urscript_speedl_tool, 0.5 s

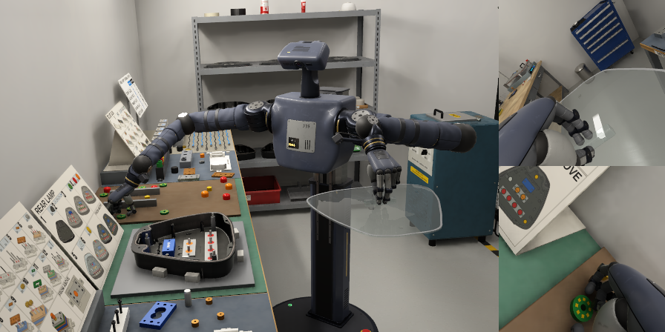R -521 728 1775, 0 100 0, -91 0 -42, 27, tips 16 18 106, 16 76 107, 6 44 75, -10 40 66, -22 39 59. L 342 501 1294, 3 98 -18, -15 19 97, 7, tips 16 -36 124, 24 -58 125, 7 -58 126, -10 -43 56, -22 -42 51. Base. Camera 734, -1 29 96, 100 4 0

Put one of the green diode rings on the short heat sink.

speedl(in_tool([0.000, 0.000, 0.000, 0.00, 0.00, 0.00]), a=5) # right
rq_move(203) # right
set_thumb([0.002, 0.008, 0.000]) # right
set_index([0.002, -0.013, 0.000]) # right
set_middle([0.000, 0.000, 0.000]) # right
set_ring([0.000, 0.000, 0.000]) # right
set_little([0.000, 0.000, 0.000]) # right
speedl(in_tool([0.000, 0.000, 0.000, 0.00, 0.00, 0.00]), a=5) # left
rq_move(255) # left
set_thumb([0.000, 0.000, 0.000]) # left
set_index([0.000, 0.000, 0.000]) # left
set_middle([0.000, 0.000, 0.000]) # left
set_ring([0.000, 0.000, 0.000]) # left
set_little([0.000, 0.000, 0.000]) # left
set_base([0.000, 0.000, 0.000])
